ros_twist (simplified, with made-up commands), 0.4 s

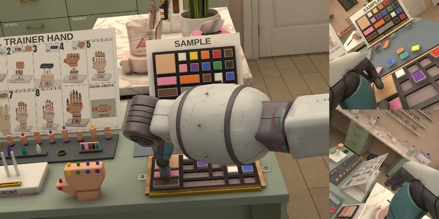R 648 -250 465, 0 0 -100, 100 0 0, 119, tips 21 -14 152, 30 130 154, 6 130 155. L 757 183 -14, 0 -13 -99, -2 99 -13, 14, tips 24 -34 134, 26 -82 135, 9 -54 92. Camera 718 1156 628, 2 -89 -45, -100 2 -10

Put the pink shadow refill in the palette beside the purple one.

right_twist: {linear: {x: 0.001, y: 0.002, z: 0.000}, angular: {x: 0.00, y: 0.00, z: 0.00}}
right_gripper: {position: 0.119}
right_thumb: {thumb_x: 0.000, thumb_y: 0.000, thumb_z: 0.000}
right_index: {index_x: 0.000, index_y: 0.000, index_z: 0.000}
right_middle: {middle_x: 0.000, middle_y: 0.000, middle_z: 0.000}
left_twist: {linear: {x: 0.005, y: -0.061, z: 0.021}, angular: {x: 0.09, y: -0.01, z: -0.50}}
left_gripper: {position: 0.014}
left_thumb: {thumb_x: 0.000, thumb_y: -0.002, thumb_z: -0.003}
left_index: {index_x: 0.000, index_y: 0.000, index_z: 0.000}
left_middle: {middle_x: 0.000, middle_y: 0.000, middle_z: 0.003}
